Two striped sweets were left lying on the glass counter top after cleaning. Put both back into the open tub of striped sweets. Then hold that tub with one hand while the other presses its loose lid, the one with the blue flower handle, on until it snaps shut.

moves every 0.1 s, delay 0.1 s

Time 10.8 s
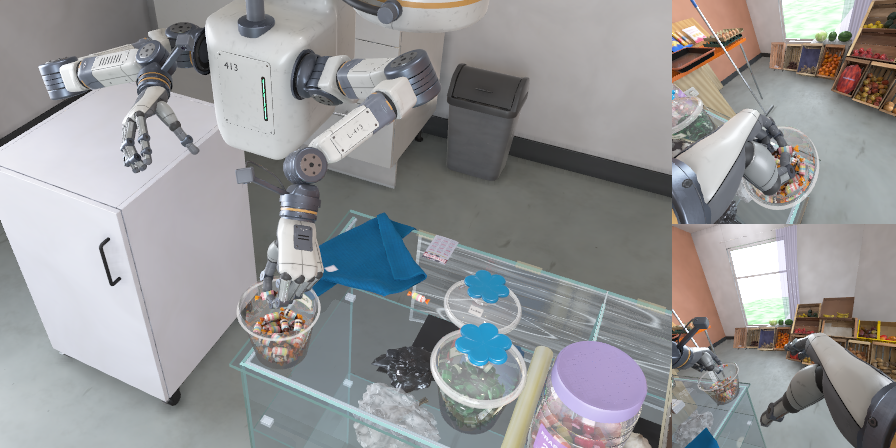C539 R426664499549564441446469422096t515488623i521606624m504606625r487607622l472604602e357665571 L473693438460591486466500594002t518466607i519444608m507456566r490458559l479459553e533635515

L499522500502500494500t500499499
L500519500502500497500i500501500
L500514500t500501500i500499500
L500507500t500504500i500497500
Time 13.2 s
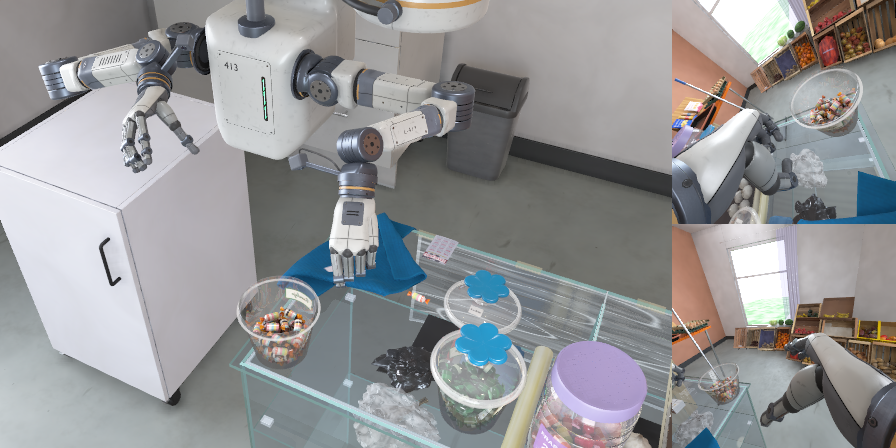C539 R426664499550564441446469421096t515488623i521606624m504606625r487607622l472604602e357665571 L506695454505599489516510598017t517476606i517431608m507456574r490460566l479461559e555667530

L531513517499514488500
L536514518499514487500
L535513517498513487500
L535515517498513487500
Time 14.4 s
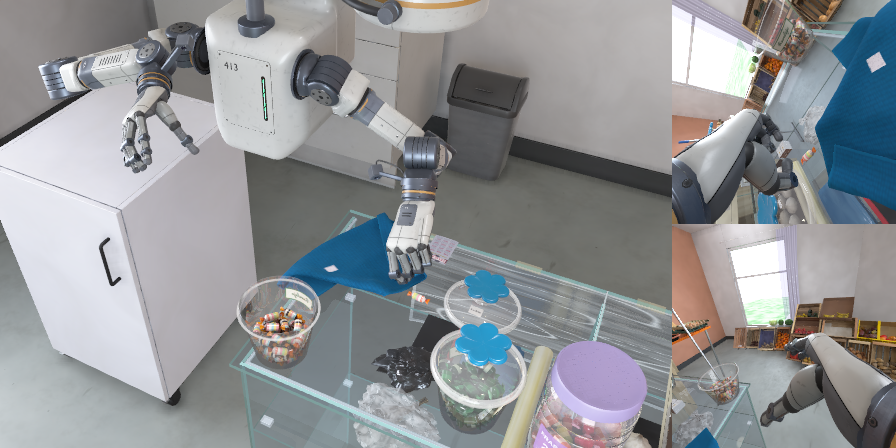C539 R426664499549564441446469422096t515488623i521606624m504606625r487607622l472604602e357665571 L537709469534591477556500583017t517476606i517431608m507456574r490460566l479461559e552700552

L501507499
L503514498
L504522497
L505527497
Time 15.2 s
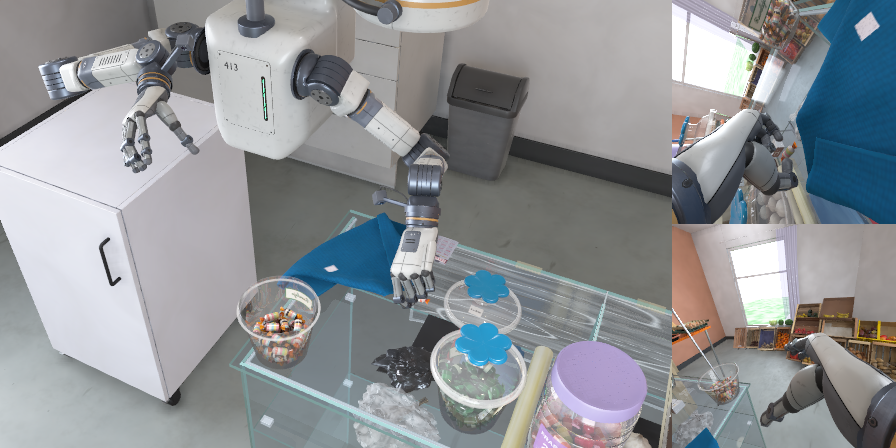C539 R426664499549564441446469422096t515488623i521606624m504606625r487607622l472604602e357665571 L540723467534591478556500583017t517476606i517431608m507456574r490460566l479461559e550704557

hold
L500502500
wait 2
L500502500t500495500i500505500
L500503500
hold
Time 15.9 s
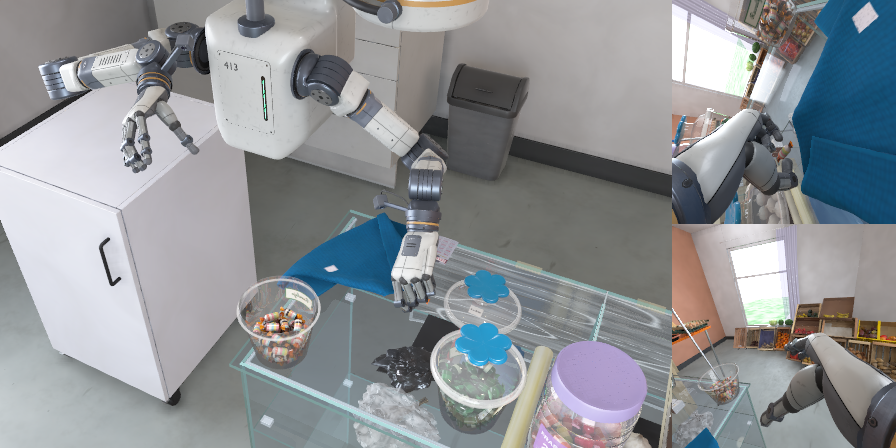C539 R426664499549564441446469422096t515488623i521606624m504606625r487607622l472604602e357665571 L540725466534591477556500583014t517473606i517433607m507456574r490460566l479461559e549705557

Li500504501
Li500504501
Lt501498500
Lt500497500i500504501
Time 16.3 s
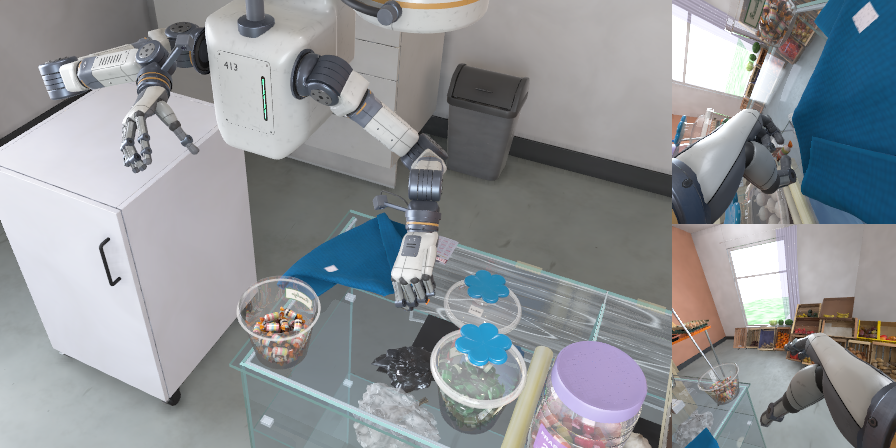C539 R426664499549564441446469422096t515488623i521606624m504606625r487607622l472604602e357665571 L540725466534591477556500583009t517471606i518438607m507456574r490460566l479461559e549705557

Lt500496500i500504501
Lt500496500i500504501
Li500504501
Lt501501500i500500501
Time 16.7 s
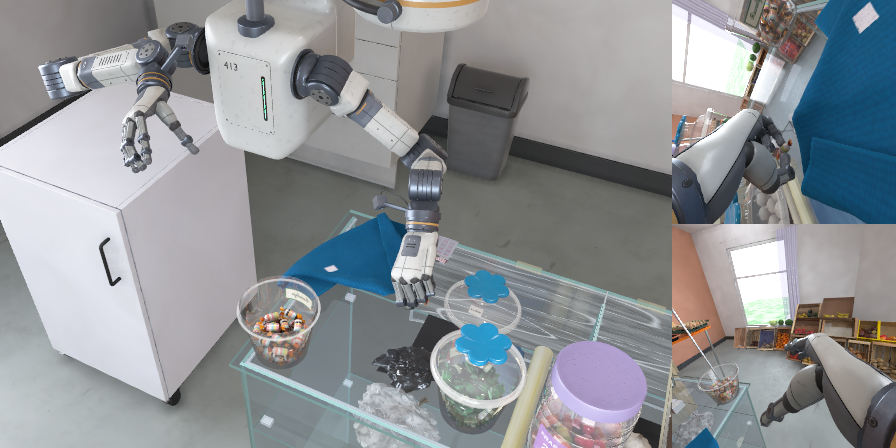C539 R426664499549564441446469422096t515488623i521606624m504606625r487607622l472604602e357665571 L540725466534591477556500583002t517467606i518442607m507456574r490460566l479461559e549705557

Lt501499499i500502499m500500499r500500499l500500499
Lt501496498i501504498m500500497r500500497l500500497
Lt501495498l501500497
L500501501t501495498i501506498m500500497r500500497
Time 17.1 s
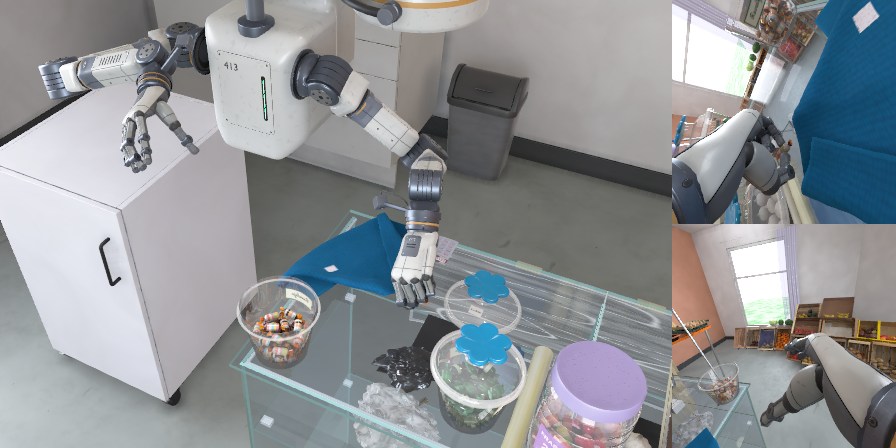C539 R426664499549564441446469422096t515488623i521606624m504606625r487607622l472604602e357665571 L540725466534591477556500583002t517466606i519443607m507456572r490460564l479461558e549705557

L500494501501500501500m500500497r500500497l501499498
L498483500501499503500t500495498m500500497l500500498
L488471494502497506500i501505498m500500497r500500497l500500498
L477465489505495510500t500497499i501503499m500500497l500500498
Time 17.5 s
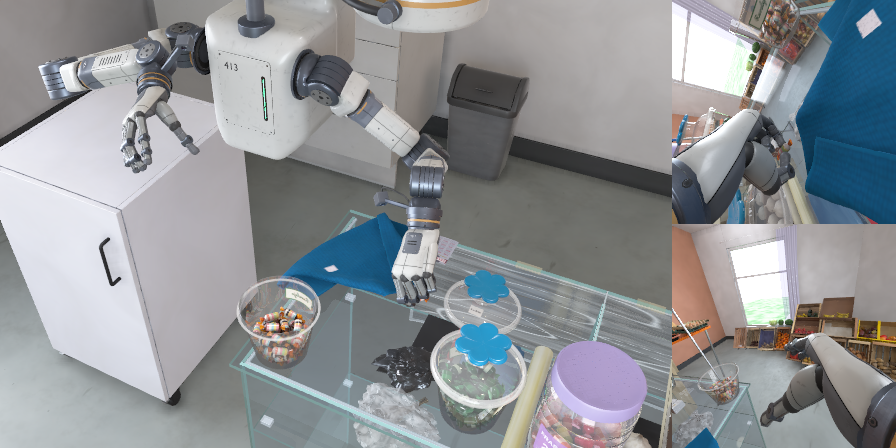C539 R426664499549564441446469422096t515488623i521606624m504606625r487607622l472604602e357665571 L540722467532592478556501583002t518466606i519443607m507456568r490460561l479460555e550704556

L469466485506494513500t500498499i500502499r500499498
L465470484506494515500l500499499
L463472484506493516500r499499500l500499500
L463475483506493516500m500500501
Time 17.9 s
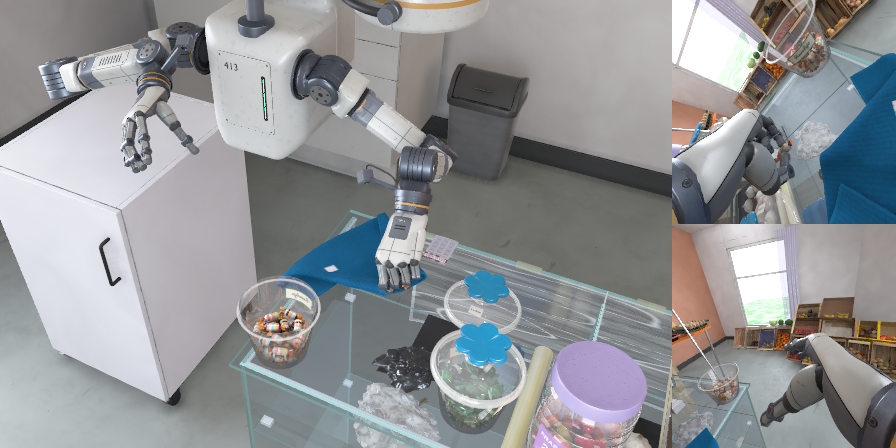C539 R426664499549564441446469422096t515488623i521606624m504606625r487607622l472604602e357665571 L527708461516598487548503588002t517466606i518443608m507456566r491459558l479460553e551695542

L463478483506493516500t501497498i501504498e502469476
L464480484506493516500m500499499r500499499e502466479
L470483487505494514500t500496498i501505497m500499498l500499499e501471485
L473486488504495512500t500495498m500499498r500499498l500499498
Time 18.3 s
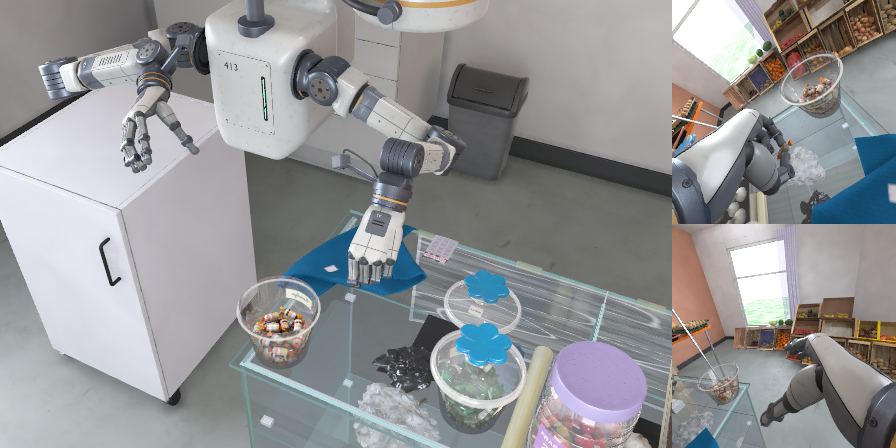C539 R426664499549564441446469422096t515488623i521606624m504606625r487607622l472604602e357665571 L511698455495600497537505593002t518466606i519443608m507456566r490459558l478459553e552682531

L476489489503496510500i501506497m500500498r500499498
L474488488504496511500e485504481
L468487486504495513500t500497498i501504498e475516474
L463486484505494514500t500498499i500503499m500500501e470517473
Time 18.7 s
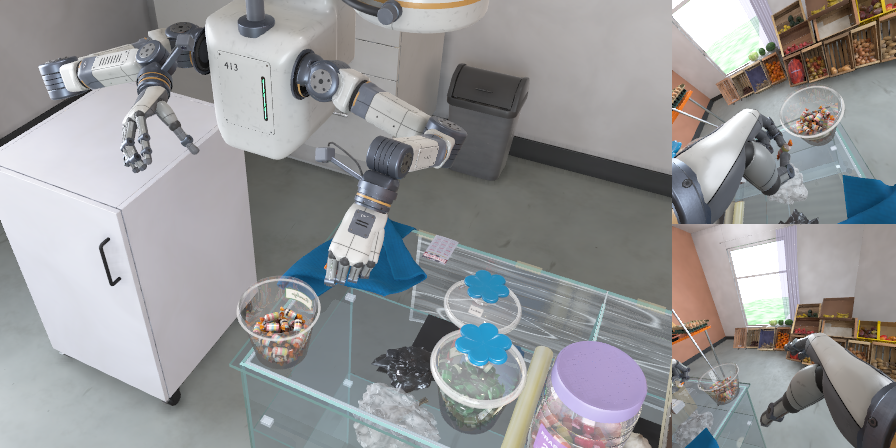C539 R426664499549564441446469422096t515488623i521606624m504606625r487607622l472604602e357665571 L500693450478597503529504596002t517466606i519443607m507455563r490457556l478458551e549676524

L460486483505494514500m500500502r500500501l501501501
L459489484505494513500m500500503r500501502l501501502
L463494486504495511500r500501502
L472500488502496508500
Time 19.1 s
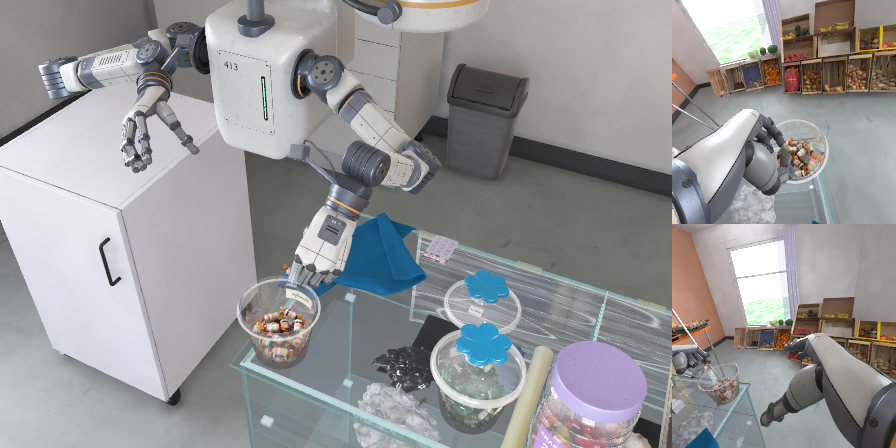C539 R426664499549564441446469422096t515488623i521606624m504606625r487607622l472604602e357665571 L482687443458590507520501598002t517466606i518443608m507455565r490458557l479459552e536681513

L484505493501498505500
L493507497501499503500
L498505499500499502500
L499502499
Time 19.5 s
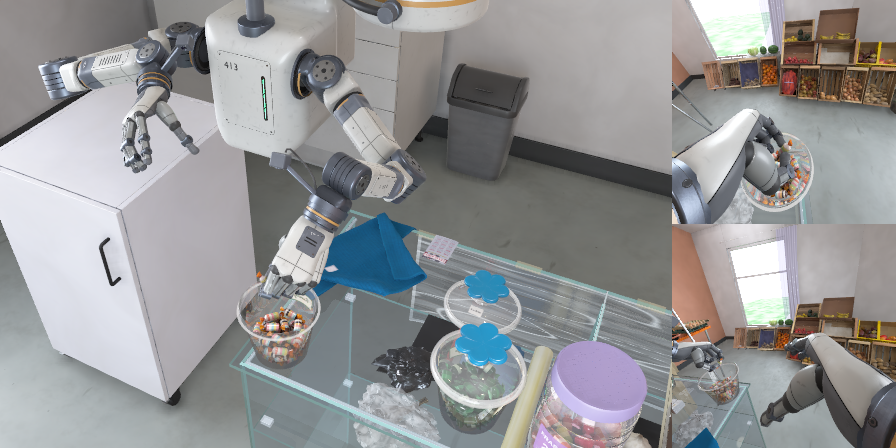C539 R426664499549564441446469422096t515488623i521606624m504606625r487607622l472604602e357665571 L473689440450586508516500599002t517466606i518443608m507455566r490458558l479459553e530684510

L500501500
hold
hold
hold
L500504500500500497500
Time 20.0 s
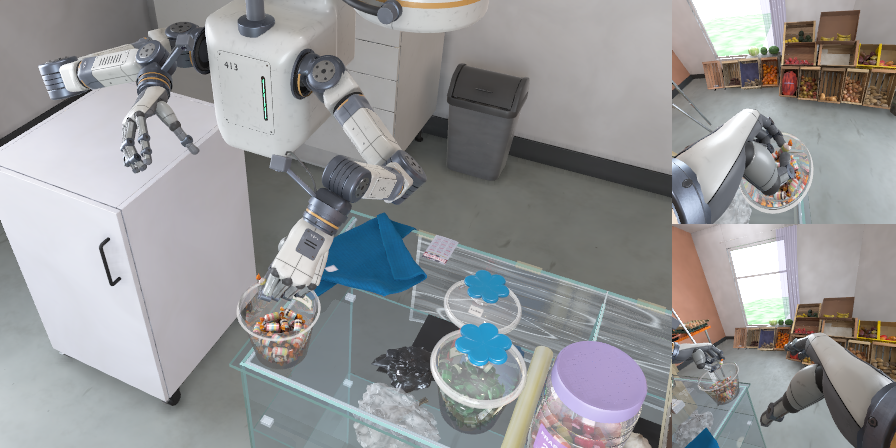C539 R426664499549564441446469422096t515488623i521606624m504606625r487607622l472604602e357665571 L473689439449586508515500599002t517466606i518443608m507455566r490458559l479459553e530684510

L500509500499500494500
L499514500498500490500
L499517501498500488500
L499521501499500490500
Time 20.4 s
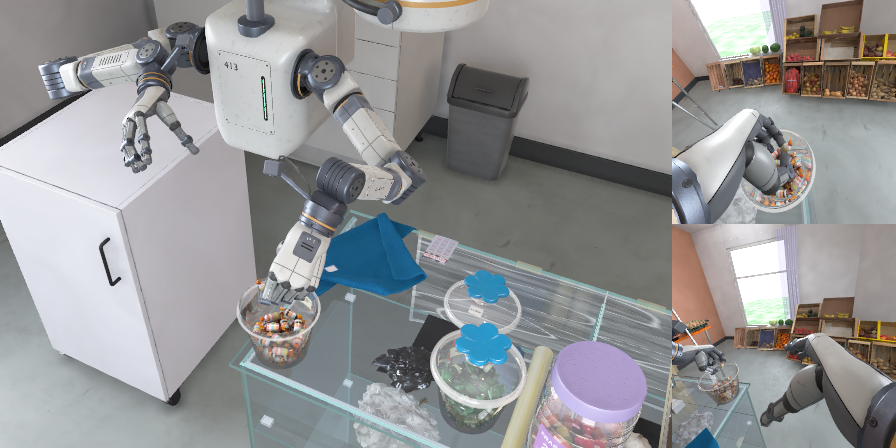C539 R426664499549564441446469422096t515488623i521606624m504606625r487607622l472604602e357665571 L473694439459591506515500599002t517466606i518443608m507455566r490458559l479459553e529684510

L500522500499500494500t500499500r500500501l500500501
L500519500i500501500r500500501l500500501
L500515500t500501500i500499500r500500499l500500499
L500508500t500503501i500497500r500500499l500500499
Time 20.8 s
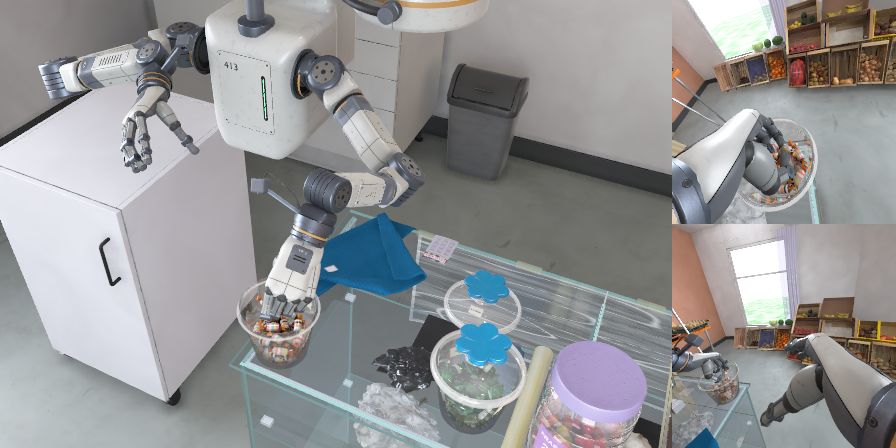C539 R426664499549564441446469422096t515488623i521606624m504606625r487607622l472604602e357665571 L474702440466594505515500599003t517467607i518442608m507455566r490458559l478459554e530687511

Lt500505501i499495500
Lt500504500
Lt500501499i499496500m500501504r500501503l501501502
Lm500501505r500501504l501501504
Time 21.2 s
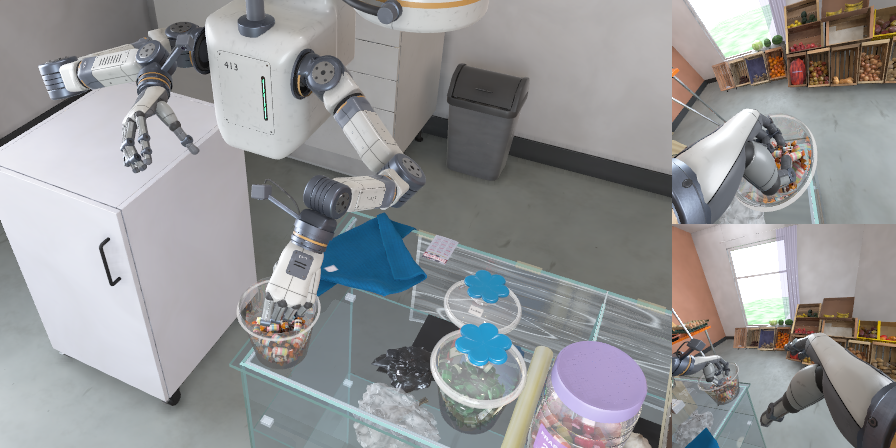C539 R426664499549564441446469422096t515488623i521606624m504606625r487607622l472604602e357665571 L474704440466594505515500599010t517471607i518437608m507455566r490458558l478459553e530687511

Lm500500505r500500504
L500498500m499500504r500499503l500500503
R502501496500500499500 L500491500r500500502
R504502492500499498500 L501482500t499506500i499495499r500500502l500500502
